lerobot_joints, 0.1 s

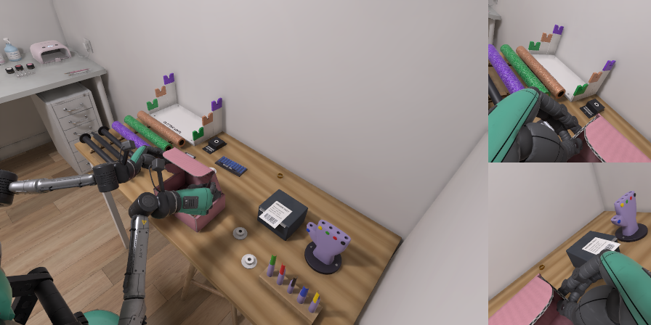R joints 23 24 -43 109 -26 -70 131, 569 -90 152, 75 43 -51, 51 -86 3, 0, tips 17 41 124, 24 57 127, 6 54 124, -10 42 56, -22 42 51. L joints 24 22 -47 109 -32 -79 136, 558 92 156, 80 -33 -51, -40 -91 -4, 0, tips 17 -40 124, 24 -56 126, 5 -53 124, -10 -42 56, -22 -42 51. Torso joints 305. Base. Camera 182 -531 761, 59 47 -66, 66 -75 5
{"right_j1.pos": 22.7, "right_j2.pos": 23.8, "right_j3.pos": -43.1, "right_j4.pos": 109.5, "right_j5.pos": -26.5, "right_j6.pos": -69.7, "right_j7.pos": 131.2, "right_grip.pos": 0, "right_thumb_x.pos": 17.2, "right_thumb_y.pos": 40.9, "right_thumb_z.pos": 124.2, "right_index_x.pos": 23.9, "right_index_y.pos": 56.5, "right_index_z.pos": 127.0, "right_middle_x.pos": 5.9, "right_middle_y.pos": 53.7, "right_middle_z.pos": 123.8, "right_ring_x.pos": -10.0, "right_ring_y.pos": 42.3, "right_ring_z.pos": 56.3, "right_little_x.pos": -21.9, "right_little_y.pos": 41.7, "right_little_z.pos": 51.0, "left_j1.pos": 24.1, "left_j2.pos": 21.9, "left_j3.pos": -46.8, "left_j4.pos": 109.4, "left_j5.pos": -32.0, "left_j6.pos": -78.8, "left_j7.pos": 136.0, "left_grip.pos": 0, "left_thumb_x.pos": 17.0, "left_thumb_y.pos": -40.0, "left_thumb_z.pos": 124.1, "left_index_x.pos": 24.4, "left_index_y.pos": -55.7, "left_index_z.pos": 126.3, "left_middle_x.pos": 5.3, "left_middle_y.pos": -52.6, "left_middle_z.pos": 124.1, "left_ring_x.pos": -10.4, "left_ring_y.pos": -42.4, "left_ring_z.pos": 56.1, "left_little_x.pos": -21.9, "left_little_y.pos": -41.5, "left_little_z.pos": 50.8, "t1.pos": 305.1, "forward.pos": 0.0, "left.pos": 0.0, "turn_left.pos": 0.0}

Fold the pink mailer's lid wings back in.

{"right_j1.pos": 19.6, "right_j2.pos": 24.6, "right_j3.pos": -44.5, "right_j4.pos": 109.9, "right_j5.pos": -31.9, "right_j6.pos": -66.7, "right_j7.pos": 135.1, "right_grip.pos": 0, "right_thumb_x.pos": 17.4, "right_thumb_y.pos": 60.5, "right_thumb_z.pos": 115.7, "right_index_x.pos": 20.6, "right_index_y.pos": 40.7, "right_index_z.pos": 120.5, "right_middle_x.pos": 5.5, "right_middle_y.pos": 50.2, "right_middle_z.pos": 122.0, "right_ring_x.pos": -10.5, "right_ring_y.pos": 41.9, "right_ring_z.pos": 56.7, "right_little_x.pos": -21.5, "right_little_y.pos": 41.8, "right_little_z.pos": 50.7, "left_j1.pos": 21.6, "left_j2.pos": 22.2, "left_j3.pos": -48.9, "left_j4.pos": 109.4, "left_j5.pos": -37.3, "left_j6.pos": -77.0, "left_j7.pos": 140.2, "left_grip.pos": 0, "left_thumb_x.pos": 17.5, "left_thumb_y.pos": -60.5, "left_thumb_z.pos": 115.6, "left_index_x.pos": 21.5, "left_index_y.pos": -41.7, "left_index_z.pos": 120.4, "left_middle_x.pos": 5.3, "left_middle_y.pos": -46.8, "left_middle_z.pos": 121.2, "left_ring_x.pos": -10.6, "left_ring_y.pos": -42.5, "left_ring_z.pos": 55.9, "left_little_x.pos": -21.8, "left_little_y.pos": -42.3, "left_little_z.pos": 50.9, "t1.pos": 305.0, "forward.pos": 0.1, "left.pos": 0.0, "turn_left.pos": 0.0}
